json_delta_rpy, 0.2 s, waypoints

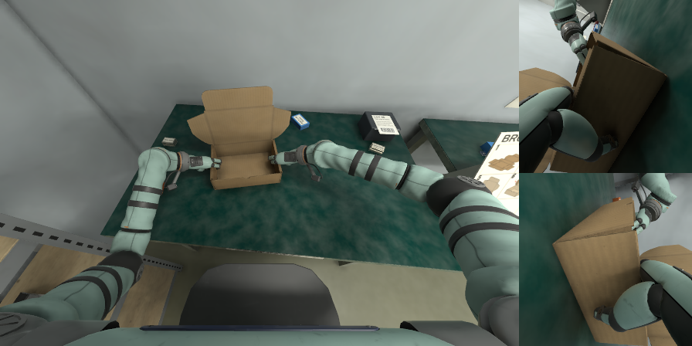R 551 -69 807, 53 20 -82, -9 98 18, 3, tips 10 38 103, 16 53 105, 4 55 105. L 522 175 803, 40 -19 -89, -13 96 -26, 5, tips 10 -35 103, 17 -52 103, 3 -53 103. Base. Head 0 49. Camera 140 -1 1346, 55 0 -83, 0 -100 0

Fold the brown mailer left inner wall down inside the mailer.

{"right": {"position": {"x": 0.4, "y": 0.4, "z": -5.4}, "rotation": {"roll": -0.1, "pitch": -0.9, "yaw": 0.1}, "grip": 0.00, "thumb": {"thumb_x": 7.7, "thumb_y": 28.6, "thumb_z": -17.7}, "index": {"index_x": 0.7, "index_y": -16.4, "index_z": -6.1}, "middle": {"middle_x": 0.5, "middle_y": -9.3, "middle_z": -4.2}}, "left": {"position": {"x": 0.0, "y": 0.4, "z": 2.9}, "rotation": {"roll": -5.4, "pitch": -0.8, "yaw": -0.5}, "grip": 0.00, "thumb": {"thumb_x": 5.7, "thumb_y": -26.0, "thumb_z": -14.5}, "index": {"index_x": -0.4, "index_y": 8.4, "index_z": -2.0}, "middle": {"middle_x": 0.2, "middle_y": 4.8, "middle_z": -2.0}}, "base": {"forward": -0.2, "left": 0.8, "turn_left": 0.0}}
